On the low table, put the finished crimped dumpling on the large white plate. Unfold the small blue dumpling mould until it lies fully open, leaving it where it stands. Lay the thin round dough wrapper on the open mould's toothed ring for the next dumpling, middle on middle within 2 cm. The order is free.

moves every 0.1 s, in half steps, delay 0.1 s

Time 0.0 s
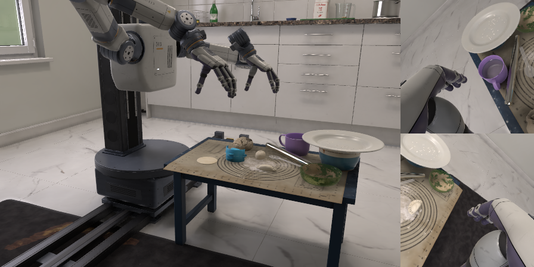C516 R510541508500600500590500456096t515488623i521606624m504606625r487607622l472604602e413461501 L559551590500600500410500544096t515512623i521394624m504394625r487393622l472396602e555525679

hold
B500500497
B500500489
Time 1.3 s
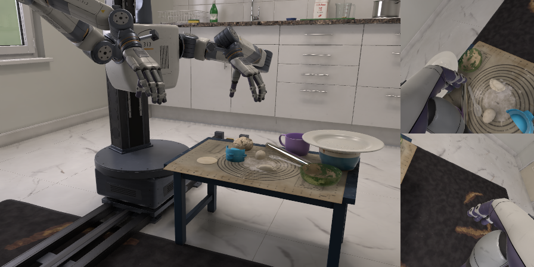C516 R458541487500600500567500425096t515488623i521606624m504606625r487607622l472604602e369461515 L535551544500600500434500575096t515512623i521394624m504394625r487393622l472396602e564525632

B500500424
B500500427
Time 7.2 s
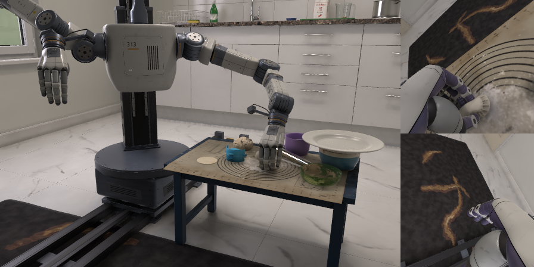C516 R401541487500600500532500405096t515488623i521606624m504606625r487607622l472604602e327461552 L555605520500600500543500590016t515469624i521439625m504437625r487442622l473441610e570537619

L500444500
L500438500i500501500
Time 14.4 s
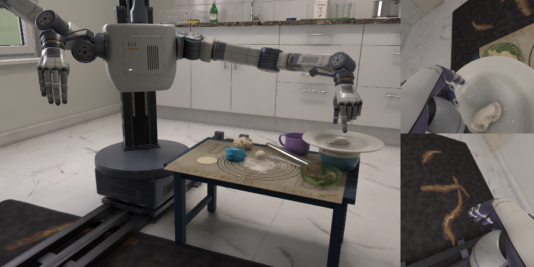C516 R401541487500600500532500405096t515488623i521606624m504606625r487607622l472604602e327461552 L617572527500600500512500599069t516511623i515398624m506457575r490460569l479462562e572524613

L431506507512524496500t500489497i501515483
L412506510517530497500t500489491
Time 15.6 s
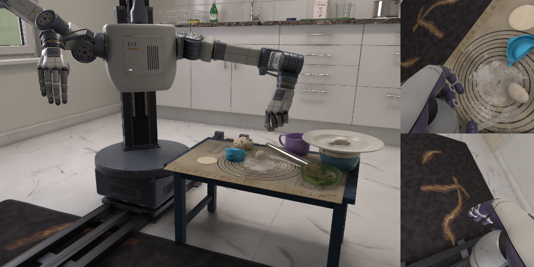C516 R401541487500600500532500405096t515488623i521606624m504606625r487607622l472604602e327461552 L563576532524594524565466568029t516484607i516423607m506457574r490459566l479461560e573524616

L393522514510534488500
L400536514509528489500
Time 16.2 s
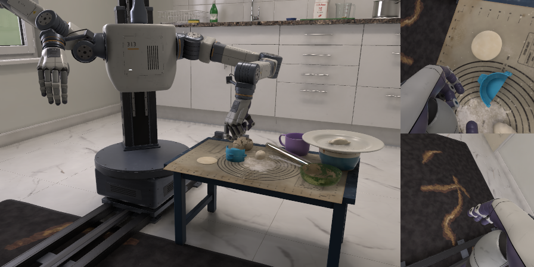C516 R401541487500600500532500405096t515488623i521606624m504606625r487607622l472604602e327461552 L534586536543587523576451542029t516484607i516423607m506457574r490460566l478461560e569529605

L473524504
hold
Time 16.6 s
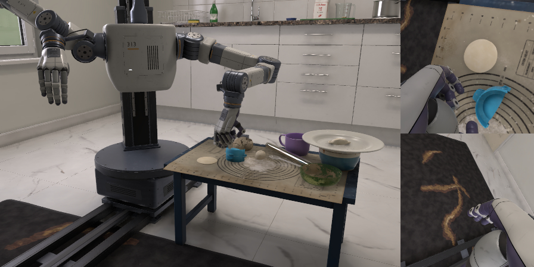C516 R401541488500600500532500405096t515488623i521606624m504606625r487607622l472604602e327461552 L528591536545586522577450539029t516484607i516423607m506457574r490460566l478461560e567532602

hold
L502520501
L503542502
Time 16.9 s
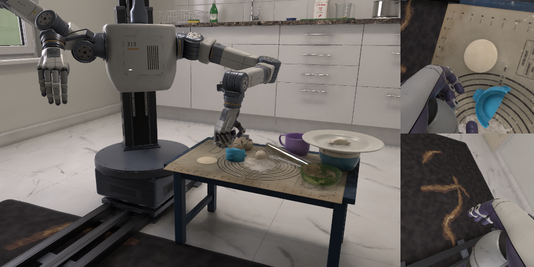C516 R401541487500600500532500405096t515488623i521606624m504606625r487607622l472604602e327461552 L528591536545587522577450539029t516484607i516423607m506457574r490460566l478461560e567532602

L505554503e498512503
L505550503
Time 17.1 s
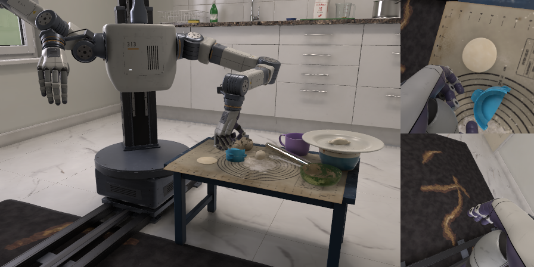C516 R401541488500600500532500405096t515488623i521606624m504606625r487607622l472604602e327461552 L528595537545586522577450539029t516484607i516423607m506457574r490460566l478461560e567534603

L508532505
L510514511
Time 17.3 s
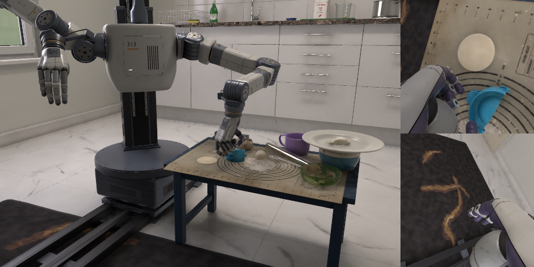C516 R401541487500600500532500405096t515488623i521606624m504606625r487607622l472604602e327461552 L529600537545586523577450539029t516484607i516423607m506457574r490460566l478461560e567535603

L511496512
L508486513
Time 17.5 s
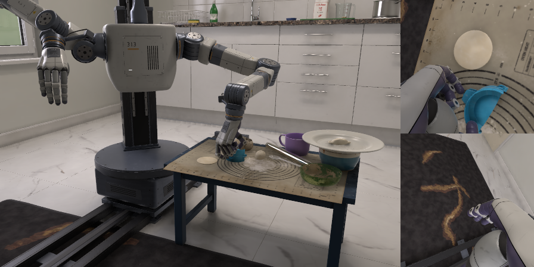C516 R401541487500600500532500405096t515488623i521606624m504606625r487607622l472604602e327461552 L530602538545586522577450539029t516484607i516423607m506457574r490460566l478461560e567535604

L508482510500498500500
L508480510
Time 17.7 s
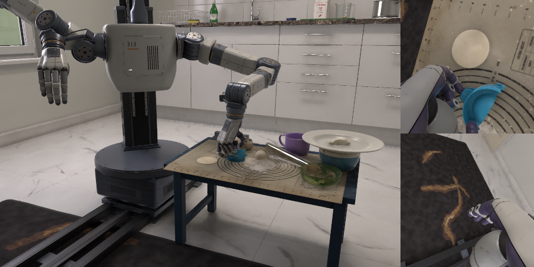C516 R401541487500600500532500405096t515488623i521606624m504606625r487607622l472604602e327461552 L531601539545587522577450539029t516484607i516423607m506457574r490460566l478461560e568534605

L508478510
L510476511
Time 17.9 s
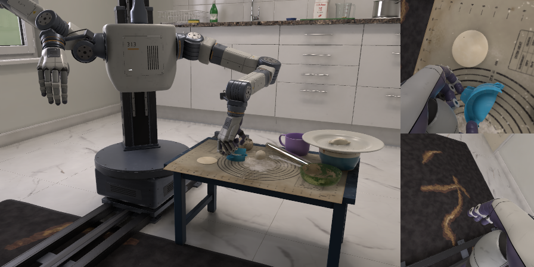C516 R401541487500600500532500405096t515488623i521606624m504606625r487607622l472604602e327461552 L531599540545587522577450539029t516484607i516423607m506457574r490460566l478461560e568533607

L510478511
L511480512
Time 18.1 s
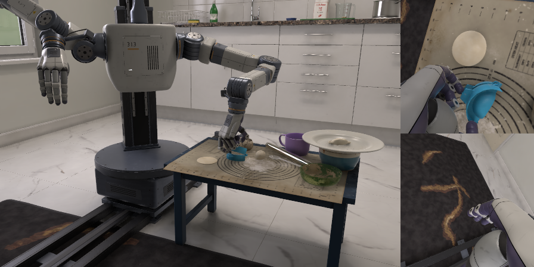C516 R401541487500600500532500405096t515488623i521606624m504606625r487607622l472604602e327461552 L532597541545587523577450539029t516484607i516423607m506457574r490460566l478461560e569532608

L513480513
L512482515
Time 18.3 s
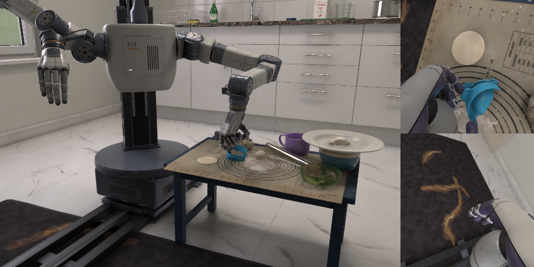C516 R401541487500600500532500405096t515488623i521606624m504606625r487607622l472604602e327461552 L533595543545587523577450539029t516484607i516423607m506457574r490460566l478461560e570531609

L512486518
L514490519
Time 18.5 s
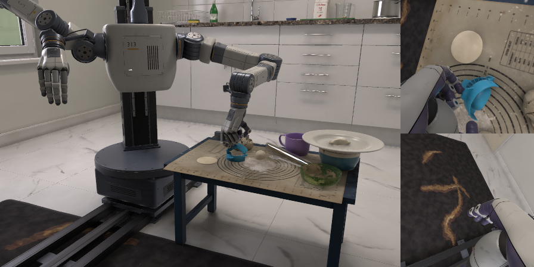C516 R401541487500600500532500405096t515488623i521606624m504606625r487607622l472604602e327461552 L535593544545587522577450539029t516484607i516423607m506457574r490460566l478461560e570530611

L517492518
L517494521
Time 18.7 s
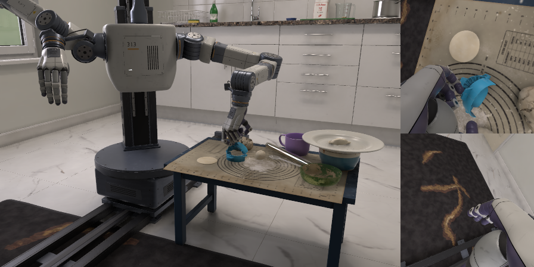C516 R401541487500600500532500405096t515488623i521606624m504606625r487607622l472604602e327461552 L536592546545587522577450539029t516484607i516423607m506457574r490460566l478461560e571529613

L517496521
L516498520
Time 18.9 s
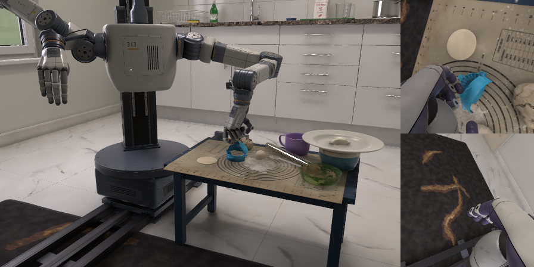C516 R401541487500600500532500405096t515488623i521606624m504606625r487607622l472604602e327461552 L537591548545587522577450539029t516484607i516423607m506457574r490460566l478461560e572528616

L508492510
L500482500
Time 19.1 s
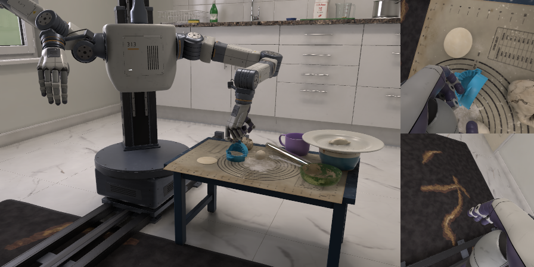C516 R401541488500600500532500405096t515488623i521606624m504606625r487607622l472604602e327461552 L539591550545587523577450539029t516484607i516423607m506457574r490460566l478461560e572527618

L490468486
L483460479
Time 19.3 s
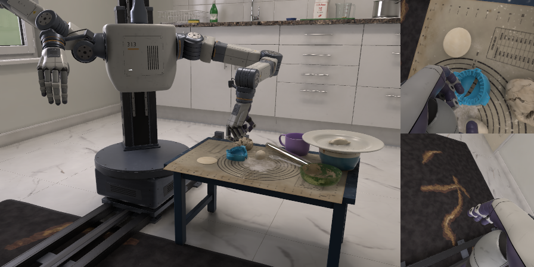C516 R401541487500600500532500405096t515488623i521606624m504606625r487607622l472604602e327461552 L539589550545587523577450539029t516484607i516423607m506457574r490460566l478461560e572527619

L487472484
hold
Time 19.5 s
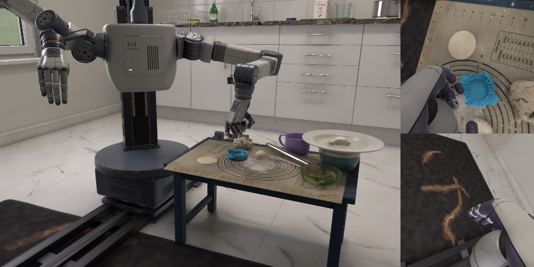C516 R401541487500600500532500405096t515488623i521606624m504606625r487607622l472604602e327461552 L538585548545587522577450539029t516484607i516423607m506457574r490460566l478461560e572526617

hold
L500500500
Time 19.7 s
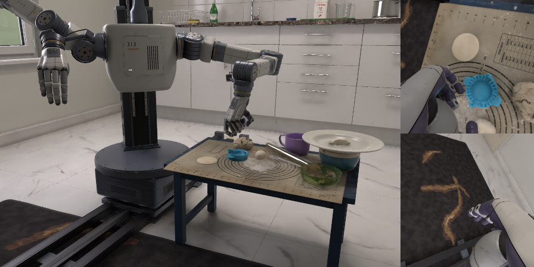C516 R401541487500600500532500405096t515488623i521606624m504606625r487607622l472604602e327461552 L537584547545587523577450539029t516484607i516423607m506457574r490460566l478461560e572526615

hold
L492504497498500503500t501489500i501510501
L477512495494500513500t500495499i500504499m500500499r500500499l501500499
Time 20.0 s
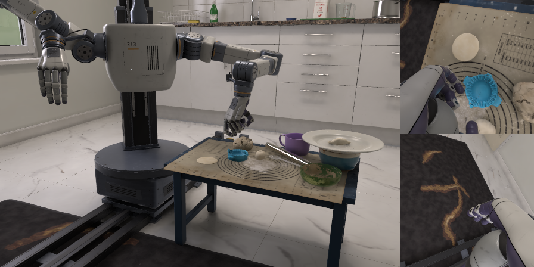C516 R401541487500600500532500405096t515488623i521606624m504606625r487607622l472604602e327461552 L537584547545587523577450539029t516484607i516423607m506457574r490460566l478461560e572526615

L461520494489500524500t500498500i500503500m500499500r500500499l501500500
L449526493485500531500t501500500i501504500r500500499
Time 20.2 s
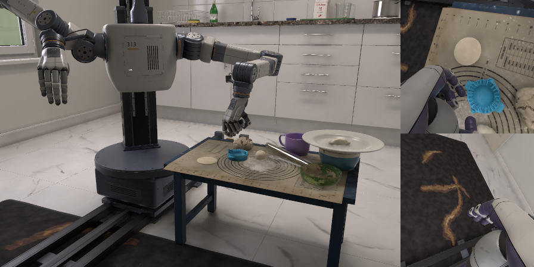C516 R401541487500600500532500405096t515488623i521606624m504606625r487607622l472604602e327461552 L534585547540589520580455540019t516477606i517429607m506457574r490460566l479461560e572527616

L441530492483500537500r500500501
L438532493483500537500t501498500
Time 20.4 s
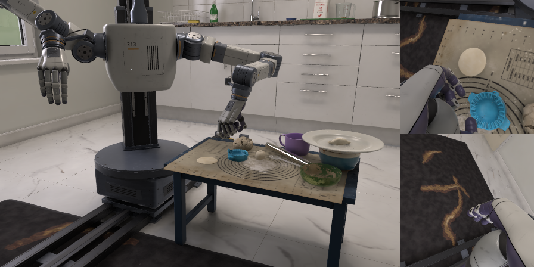C516 R401541488500600500532500405096t515488623i521606624m504606625r487607622l472604602e327461552 L528588546530594515584467543020t517478607i517430608m506456574r490460566l479461560e572528618

L439532491481500536500t500496500i500502500m500501500e500514522
L441534492481500536500t500496500
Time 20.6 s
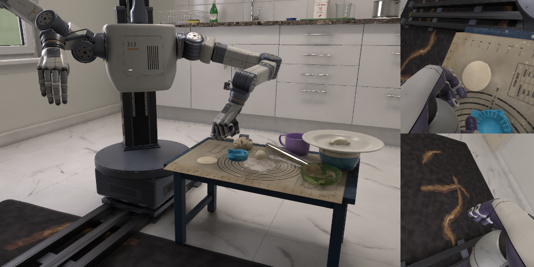C516 R401541487500600500532500405096t515488623i521606624m504606625r487607622l472604602e327461552 L521592544518598509588480544018t517477607i518433608m506456574r490460566l479461560e572530620

L447530494483500534500
L456526495487500527500t500494497i501508497m500500498r500500498l500500498
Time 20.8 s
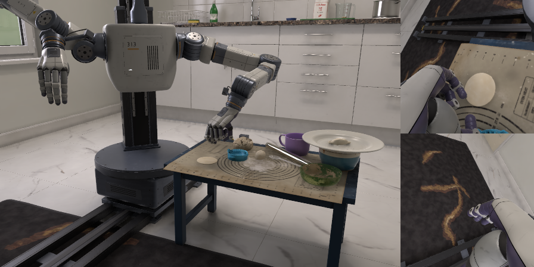C516 R401541487500600500532500405096t515488623i521606624m504606625r487607622l472604602e327461552 L515595543506600503589494545014t517474607i517433608m506457574r490460567l479461560e571532621

L472516496491498518500t500499500i500501500m500499500r500500499l500500499
Lt500496499i500504499m500500499r500500499l500500499
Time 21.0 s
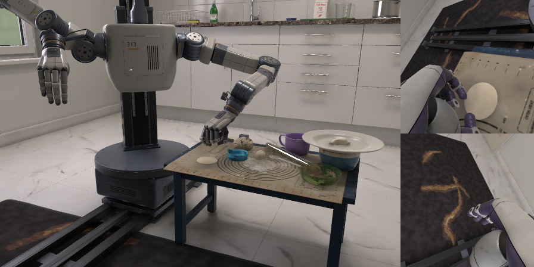C516 R401541488500600500532500405096t515488623i521606624m504606625r487607622l472604602e327461552 L510597542497600499589503545010t517472606i518437606m506457573r490460566l479461559e571534622

L498502499498500503500t500502501i499496501m500500501r500500501l500500501
L500500500
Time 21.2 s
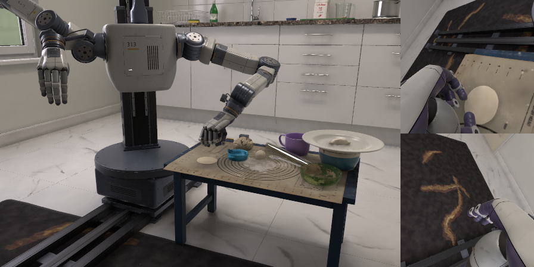C516 R401541487500600500532500405096t515488623i521606624m504606625r487607622l472604602e327461552 L510598542495600497589506546009t517471606i518437607m506456573r490460565l479461559e571535623

hold
hold
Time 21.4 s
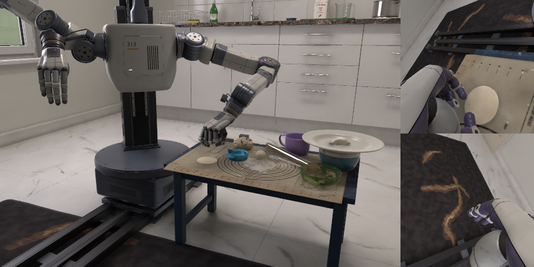C516 R401541487500600500532500405096t515488623i521606624m504606625r487607622l472604602e327461552 L510598542495600497589506545012t517473606i517434607m506457574r490460566l479461560e571535623

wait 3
L501500503
hold
hold
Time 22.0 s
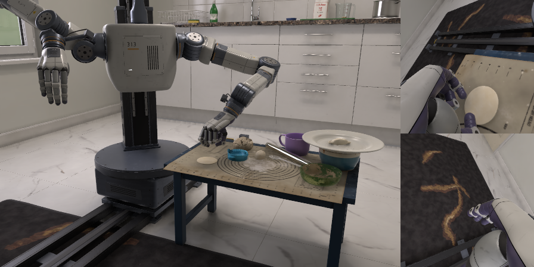C516 R401541487500600500532500405096t515488623i521606624m504606625r487607622l472604602e327461552 L510598542495600497589506545013t517473606i517433607m506457574r490460566l479461560e571535623

hold
L501526498
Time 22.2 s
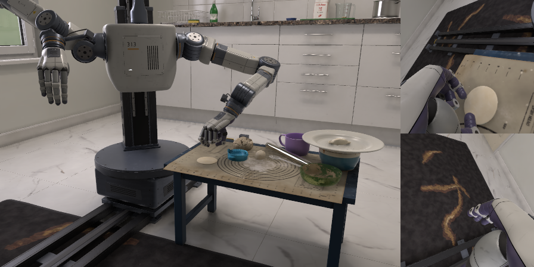C516 R401541487500600500532500405096t515488623i521606624m504606625r487607622l472604602e327461552 L510598543495600497589506545013t517473606i517433607m506457574r490460566l479461560e571535623

L501550498
L502558501
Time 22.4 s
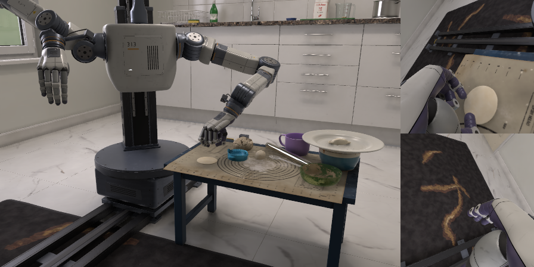C516 R401541488500600500532500405096t515488623i521606624m504606625r487607622l472604602e327461552 L510599542495600497589506545013t517473606i517433607m506457574r490460566l479461560e571535623

L503548499
L500536500
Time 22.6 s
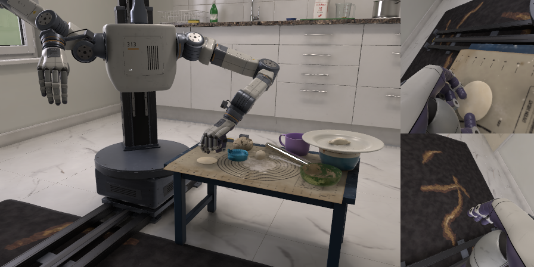C516 R401541487500600500532500405096t515488623i521606624m504606625r487607622l472604602e327461552 L510605542495600497589506545013t517473606i517433607m506457574r490460566l479461560e570538623

L500526500
L500512500
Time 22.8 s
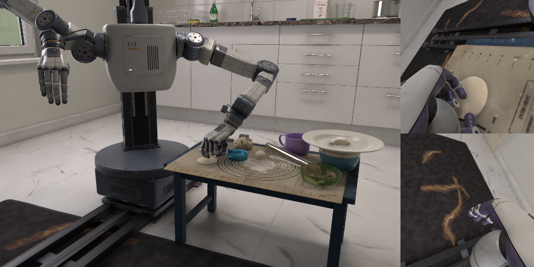C516 R401541487500600500532500405096t515488623i521606624m504606625r487607622l472604602e327461552 L510609542495600497589506545013t517473606i517433607m506457574r490460566l479461560e569540622

hold
hold
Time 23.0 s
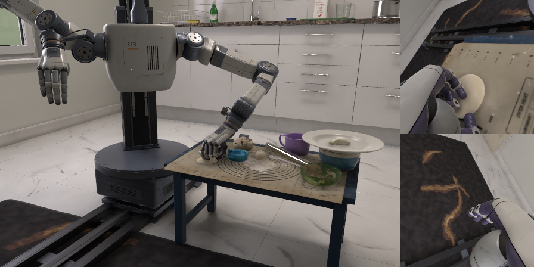C516 R401541487500600500532500405096t515488623i521606624m504606625r487607622l472604602e327461552 L510611542495600497589506545013t517473606i517433607m506457574r490460566l479461560e569540622

L500502500
Lt500495501i500504501
Lt500495500
Li500505500
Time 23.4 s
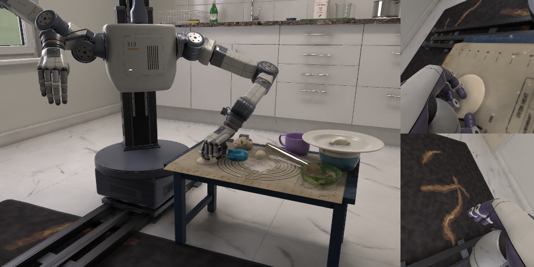C516 R401541488500600500532500405096t515488623i521606624m504606625r487607622l472604602e327461552 L510611542495600497589506545012t517473606i517434607m506457574r490460566l479461560e569540622

Li501505500
Li501505500
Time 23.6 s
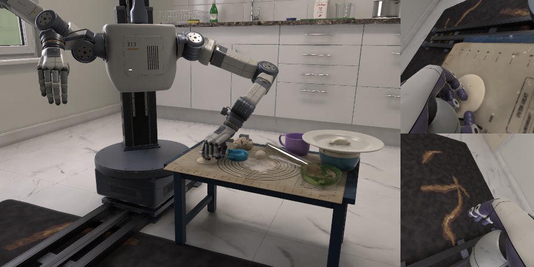C516 R401541488500600500532500405096t515488623i521606624m504606625r487607622l472604602e327461552 L510611542495600497589506545007t517469606i518437608m506457574r490460566l479461560e569540622

L500502500t500498500i500505500
Li500505500
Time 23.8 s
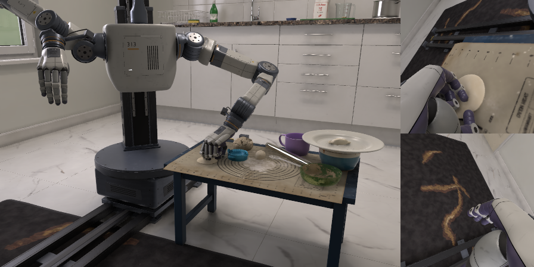C516 R401541488500600500532500405096t515488623i521606624m504606625r487607622l472604602e327461552 L510611542495600497589506545005t517468606i518439608m506457574r490460566l479461560e569540622

Lt500497500i500506499
Lt501497500
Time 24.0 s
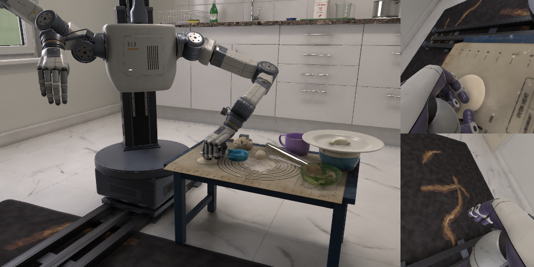C516 R401541488500600500532500405096t515488623i521606624m504606625r487607622l472604602e327461552 L510611542495600497589506545002t517467606i518442608m506457574r490460566l479461560e569540622

Lt501496500i501506499
Lt500497500
